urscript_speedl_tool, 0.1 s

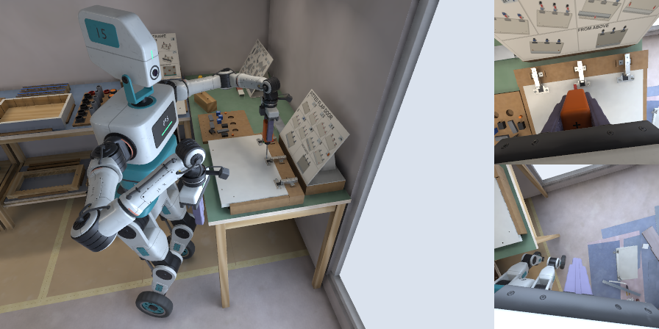R -140 748 631, 0 100 0, -19 0 -98, 0. L 106 847 1235, 0 100 1, 22 1 -98, 42. Base. Camera 1028, 1 64 77, 100 -1 0

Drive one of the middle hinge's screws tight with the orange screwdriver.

speedl(in_tool([0.000, 0.000, 0.000, 0.00, 0.00, 0.00]), a=5) # right
rq_move(255) # right
speedl(in_tool([0.000, 0.000, 0.000, 0.00, 0.00, 0.00]), a=5) # left
rq_move(252) # left
set_base([0.000, 0.000, 0.00])
